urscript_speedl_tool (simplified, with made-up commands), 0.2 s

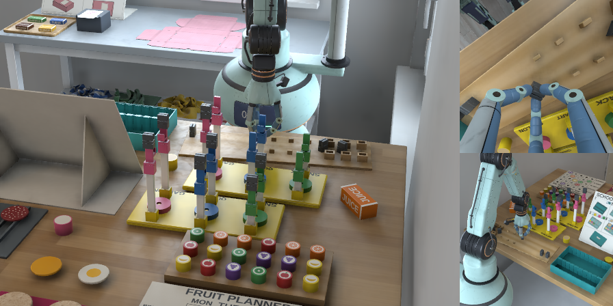R 93 805 1672, 0 100 0, 30 0 -95, 15, tips 0 -16 145, 14 7 146, -13 6 146. Base. Camera 862, 1 46 89, 100 -1 0

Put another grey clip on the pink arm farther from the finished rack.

speedl(in_tool([-0.037, 0.016, -0.192, -0.01, 0.00, -0.63]), a=5)
rq_move(255)
set_thumb([0.000, 0.000, 0.000])
set_index([0.000, 0.000, 0.000])
set_middle([0.000, 0.000, 0.000])
set_base([0.000, 0.000, 0.00])
